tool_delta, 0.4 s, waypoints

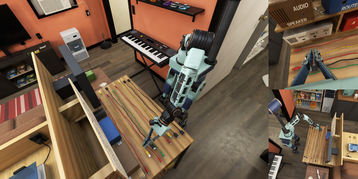R -19 811 273, -59 70 -41, -57 -1 82, 6. Base. Camera 889, -8 74 66, 99 11 0

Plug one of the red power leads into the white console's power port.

R516462543501495500495 B500500500
